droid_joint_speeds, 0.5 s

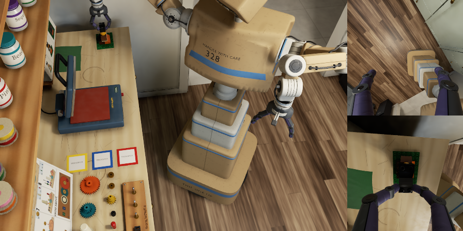R joints 25 126 -93 78 -29 43 -59, -16 -743 114, 0 0 -100, -59 81 0, 24, tips 0 -19 145, 0 22 146. L joints 142 35 -116 108 -84 40 -114, 351 279 272, 0 0 -100, 0 -100 0, 126, tips 0 75 146, 0 -74 147. Torso joints 480. Base. Camera 1201 250 1356, -55 -25 -80, -43 90 1

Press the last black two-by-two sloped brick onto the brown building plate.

[0.02, -0.03, -0.03, 0.00, 0.02, -0.04, 0.00, 0.92, 0.000, 0.000, 0.000, 0.000, 0.000, 0.000, 0.00, 0.00, 0.00, 0.00, 0.00, 0.00, 0.00, 0.00, 0.000, 0.000, 0.000, 0.000, 0.000, 0.000, 0.000, 0.000, 0.000, 0.000]
